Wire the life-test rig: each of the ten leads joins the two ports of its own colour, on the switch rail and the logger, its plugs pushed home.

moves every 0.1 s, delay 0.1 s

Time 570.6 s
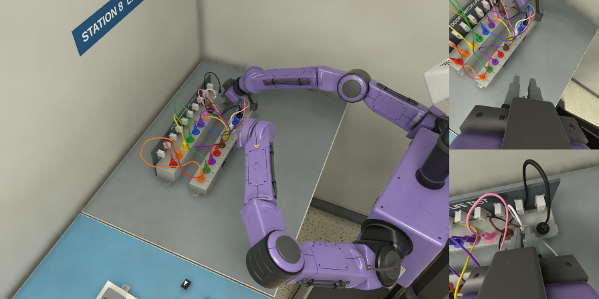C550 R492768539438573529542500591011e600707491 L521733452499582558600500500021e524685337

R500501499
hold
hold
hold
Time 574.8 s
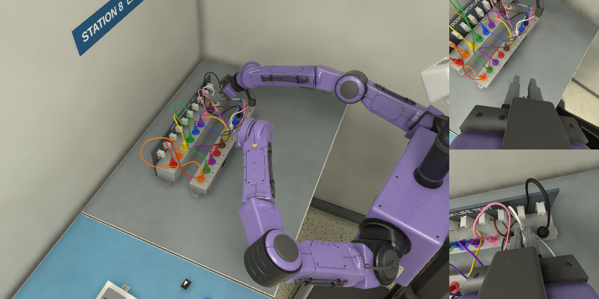C550 R491765539439574528542499591011e600707490 L520733452500582558600500500021e524685337

R501506499
R500512500
R500517500
R500520500
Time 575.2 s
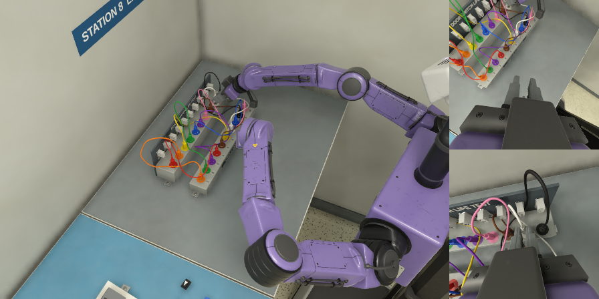C550 R492766539439574528542500591011e601706491 L520733452500582558600500500021e524685337

R500522500
R500521500499500498500
R500519500
R500511500
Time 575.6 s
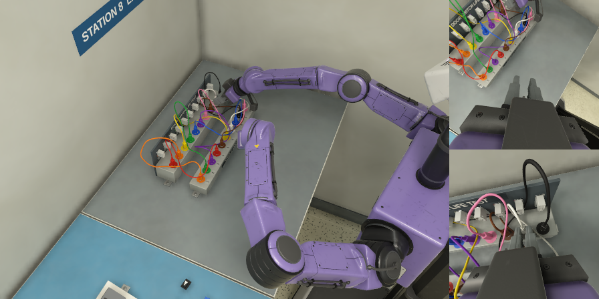C550 R492769539437572529542500591011e600708491 L521732451499582558600500500021e524685337

R500506500
R500502500
R500498500
R500497499
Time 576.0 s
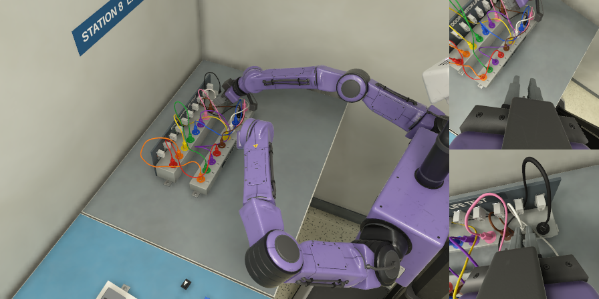C550 R492769539438573529542500591011e600707491 L520733452500582558600500500021e524685337

hold
hold
hold
R501497499500500500510
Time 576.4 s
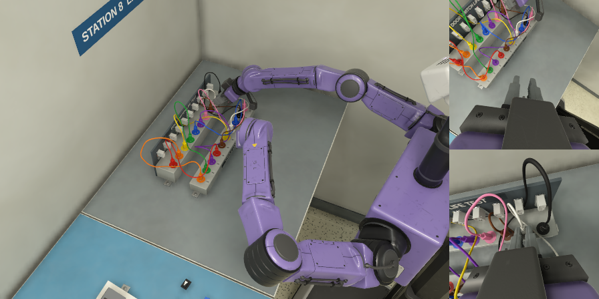C550 R492769539439574528542500591011e600707491 L520733452500582557600500500021e524685337

hold
hold
hold
R500501501
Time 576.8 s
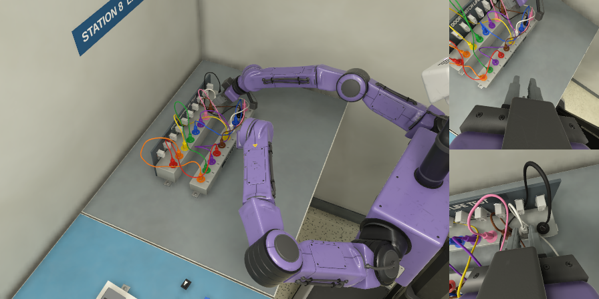C550 R492768539439574528542500591021e600707491 L520733452500582558600500500021e524685337

hold
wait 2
R500495500
R500490500
R500478500
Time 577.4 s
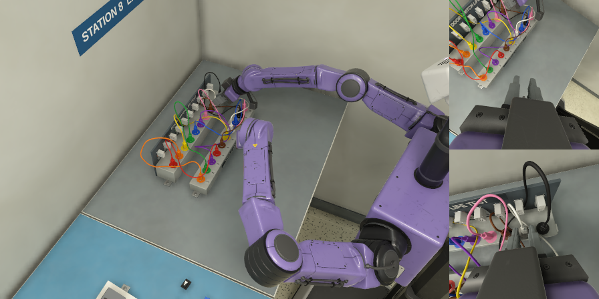C550 R492768539439574528542500591021e600707491 L520733452500582558600500500021e524685337

R500468500500500500540
R500457500500500500540
R500451500500500500532
R501451500
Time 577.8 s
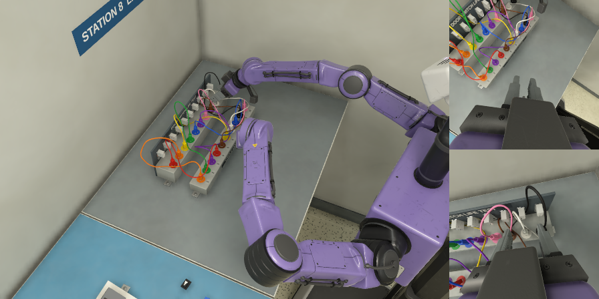C550 R492758539439574528542500591061e601703490 L520733452500582558600500500021e524685337

R501456500
R500468500
R500478500
R500489500
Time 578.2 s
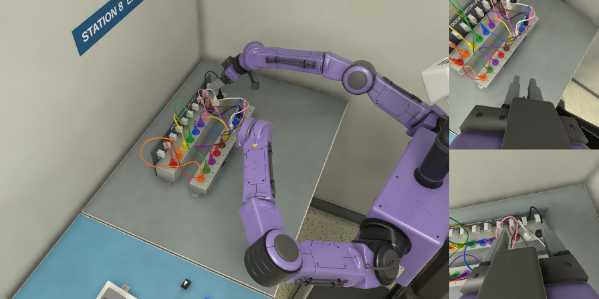C550 R492743539439574528542500591070e602698489 L520733452500582558600500500021e524685337

hold
hold
hold
hold
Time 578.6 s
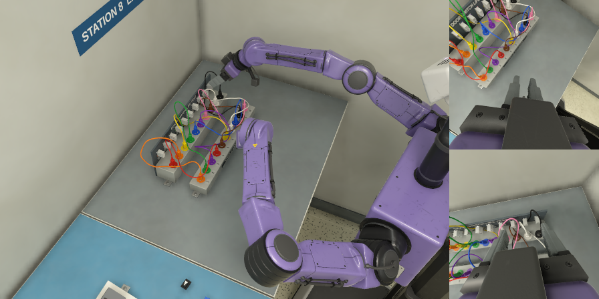C550 R492740539439574528542500591070e602697489 L520733452500582558600500500021e524685337

hold
hold
hold
hold
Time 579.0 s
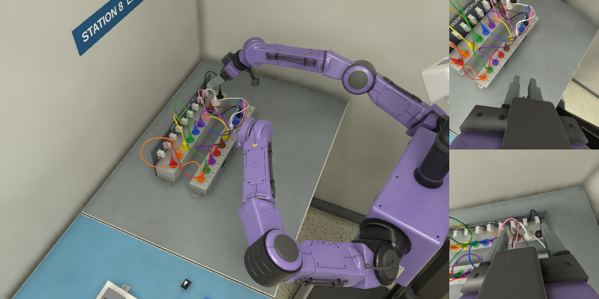C550 R492740539439574528542500591070e602697489 L520733452500582558600500500021e524685337

hold
hold
hold
hold
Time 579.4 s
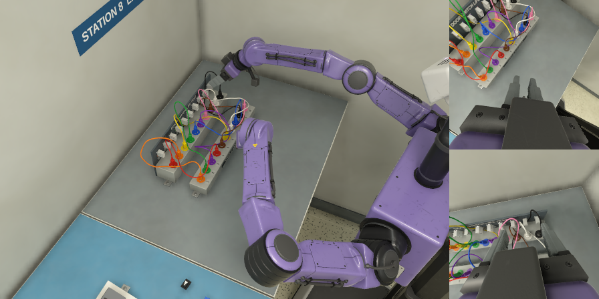C550 R492740539439574528542500591070e602697489 L520733452500582558600500500021e524685337

done
